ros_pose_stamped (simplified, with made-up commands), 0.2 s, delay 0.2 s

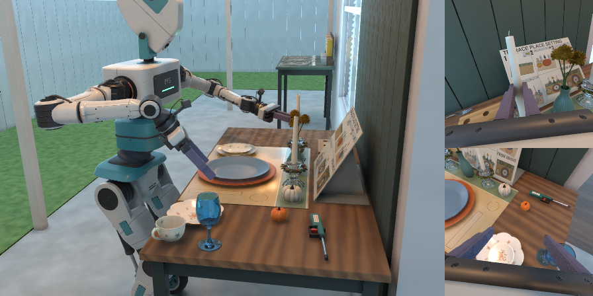R 471 -367 199, 52 33 -79, 53 -85 0, 128. L 610 312 190, 97 -19 -18, -19 -98 -1, 18. Base. Camera 1002 -1554 679, -36 88 -31, 93 37 -3
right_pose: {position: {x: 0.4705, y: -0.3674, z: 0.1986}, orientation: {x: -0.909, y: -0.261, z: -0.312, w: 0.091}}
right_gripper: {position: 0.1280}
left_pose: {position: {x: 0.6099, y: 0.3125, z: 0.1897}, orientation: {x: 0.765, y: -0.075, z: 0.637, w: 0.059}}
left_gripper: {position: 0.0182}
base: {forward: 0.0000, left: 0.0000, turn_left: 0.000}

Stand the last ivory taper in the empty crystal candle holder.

right_pose: {position: {x: 0.4708, y: -0.3670, z: 0.1985}, orientation: {x: -0.909, y: -0.261, z: -0.312, w: 0.091}}
left_pose: {position: {x: 0.6104, y: 0.3170, z: 0.1841}, orientation: {x: 0.771, y: -0.075, z: 0.629, w: 0.057}}
left_gripper: {position: 0.0000}
base: {forward: -0.0001, left: 0.0000, turn_left: 0.000}
